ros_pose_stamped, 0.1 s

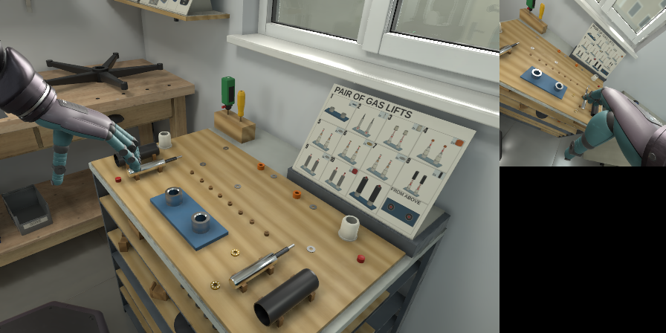R 287 -348 317, 0 0 -100, 100 0 0, 96, tips 15 -12 123, 21 106 124, 4 106 125, -13 107 122, -28 104 102. Base. Camera 219 -888 629, 50 69 -52, 83 -56 5
pose: {position: {x: 0.2869, y: -0.3484, z: 0.3170}, orientation: {x: -0.707, y: -0.707, z: 0.000, w: 0.000}}
gripper: {position: 0.0960}
thumb: {thumb_x: 0.0149, thumb_y: -0.0120, thumb_z: 0.1231}
index: {index_x: 0.0211, index_y: 0.1056, index_z: 0.1242}
middle: {middle_x: 0.0039, middle_y: 0.1063, middle_z: 0.1253}
ring: {ring_x: -0.0126, ring_y: 0.1067, ring_z: 0.1216}
little: {little_x: -0.0282, little_y: 0.1043, little_z: 0.1022}
base: {forward: 0.0000, left: 0.0000, turn_left: 0.000}

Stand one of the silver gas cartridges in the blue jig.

pose: {position: {x: 0.2868, y: -0.3481, z: 0.2918}, orientation: {x: -0.707, y: -0.707, z: 0.000, w: 0.000}}
